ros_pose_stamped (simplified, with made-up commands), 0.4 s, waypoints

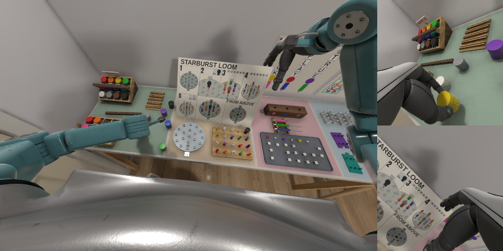R 495 -222 331, 0 0 -100, 100 0 0, 96, tips 15 -12 123, 21 106 124, 4 106 125. L 362 259 69, 0 0 -100, -61 -79 0, 16, tips 15 -25 124, 16 -69 125, 7 -43 69. Base. Camera 116 7 603, 49 6 -87, 11 -99 0
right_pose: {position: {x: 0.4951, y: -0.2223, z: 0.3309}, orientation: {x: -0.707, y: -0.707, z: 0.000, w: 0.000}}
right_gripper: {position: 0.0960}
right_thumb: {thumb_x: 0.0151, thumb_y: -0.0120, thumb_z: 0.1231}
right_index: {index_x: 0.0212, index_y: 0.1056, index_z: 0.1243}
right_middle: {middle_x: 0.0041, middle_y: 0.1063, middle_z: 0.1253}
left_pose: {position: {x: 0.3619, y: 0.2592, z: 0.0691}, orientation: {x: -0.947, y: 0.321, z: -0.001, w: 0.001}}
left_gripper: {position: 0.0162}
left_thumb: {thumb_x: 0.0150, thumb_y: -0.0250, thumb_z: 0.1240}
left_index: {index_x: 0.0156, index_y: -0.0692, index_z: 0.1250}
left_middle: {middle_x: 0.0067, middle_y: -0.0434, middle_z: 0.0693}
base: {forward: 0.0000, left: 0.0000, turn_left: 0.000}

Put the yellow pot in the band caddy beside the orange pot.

right_pose: {position: {x: 0.4948, y: -0.2217, z: 0.3313}, orientation: {x: -0.707, y: -0.707, z: 0.000, w: 0.000}}
right_thumb: {thumb_x: 0.0150, thumb_y: -0.0120, thumb_z: 0.1231}
left_pose: {position: {x: 0.3785, y: 0.3340, z: 0.1141}, orientation: {x: -0.947, y: 0.320, z: 0.000, w: 0.001}}
left_gripper: {position: 0.0013}
left_thumb: {thumb_x: 0.0159, thumb_y: -0.0305, thumb_z: 0.1228}
left_index: {index_x: 0.0160, index_y: -0.0638, index_z: 0.1237}
left_middle: {middle_x: 0.0067, middle_y: -0.0434, middle_z: 0.0653}
base: {forward: -0.0001, left: 0.0001, turn_left: 0.000}
